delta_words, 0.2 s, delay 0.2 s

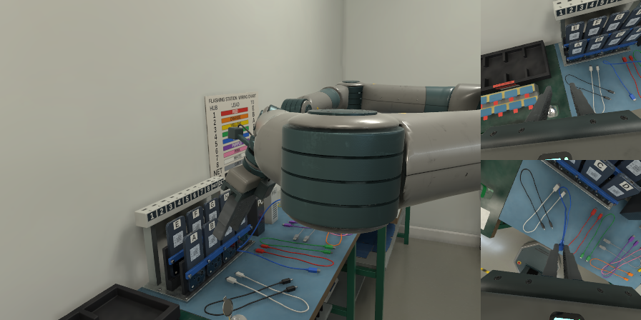R 145 340 964, -1 100 0, 11 0 99, 12. L -44 306 720, -41 86 29, 58 0 82, 46. Base. Camera 566, -1 21 98, 100 5 0

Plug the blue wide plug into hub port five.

R left 17 up 128 away 13 tipaway 1 ccw 6 tipleft 23 close 12 L right 43 down 27 away 58 tipaway 4 cw 16 tipleft 4 B500500500
